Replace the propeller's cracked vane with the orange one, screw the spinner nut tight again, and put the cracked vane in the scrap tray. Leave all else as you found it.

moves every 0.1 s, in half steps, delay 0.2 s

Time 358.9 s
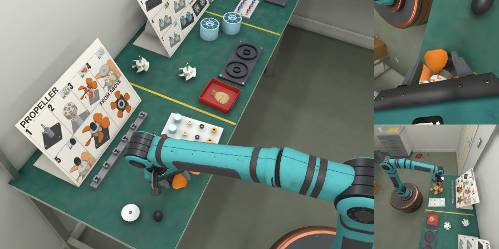C554 R501762383541591505411541483063

hold
R500496500
hold
hold
R500494500500500500504
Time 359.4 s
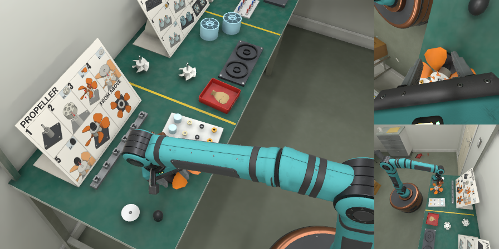C554 R500760382541591504411541483063

R498488500500500500503
R494480499
R488472498500500502504
R479466494499496504500
R467464490498492508505
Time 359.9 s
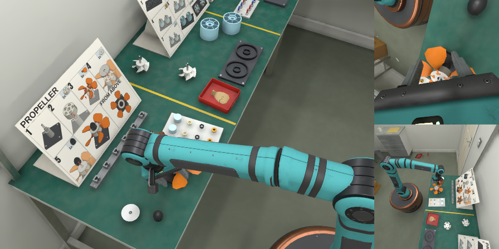C554 R499758382541591504411542483063

R455476479496484511500
R445490470494476517500
R439502463493470523500
R434508460491468525500
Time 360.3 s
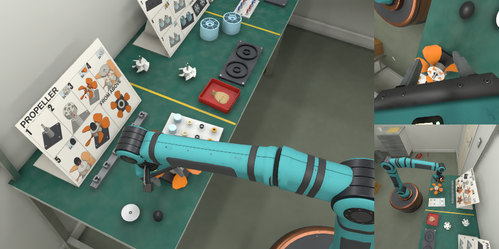C554 R494754381537593505410538478068

R432508457492466527500
R428508457490466526500
R430508456491466527500
R433510455492468527504
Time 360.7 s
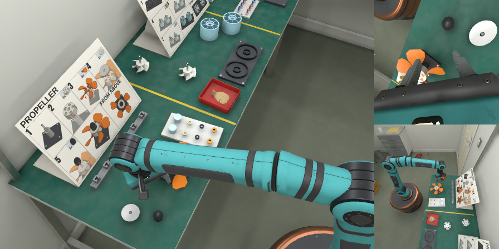C554 R483755374525597507412525461068

R435518457490470527500
R438528459490472524497
R443542463489476521500
R450556468490480518500
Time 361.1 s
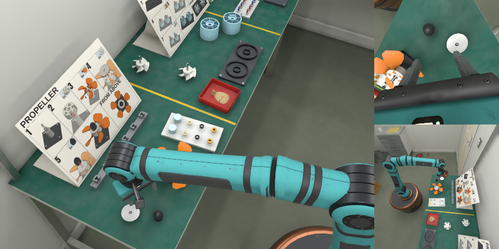C554 R471758367509599505418510443071

R462564474493486512500
R475564483495490509500
R488558490
R495548496
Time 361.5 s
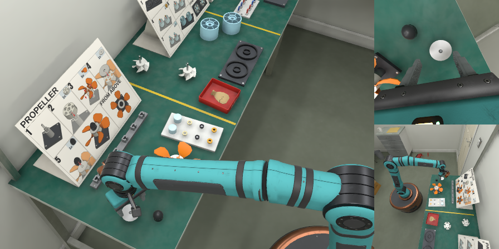C554 R464766363502600501423502436070

R501536498499500502503
R503524500
R503512500499500502496
hold
